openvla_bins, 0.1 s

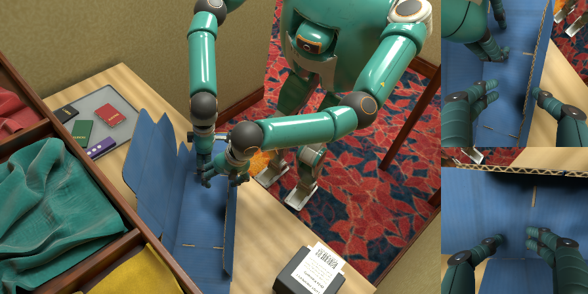R -49 48 1108, -3 65 76, 2 76 -65, 36, tips 0 -27 144, 12 27 146, -12 26 146. L 2 95 1000, -24 49 84, 97 12 20, 53, tips 0 36 145, 12 -35 146, -12 -34 146. Base. Camera 1669, 2 -63 -77

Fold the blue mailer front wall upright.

128 128 128 128 128 128 79 128 128 128 128 128 128 128 128 128 124 130 131 128 129 128 74 128 128 128 128 128 128 128 128 128 128 128 128
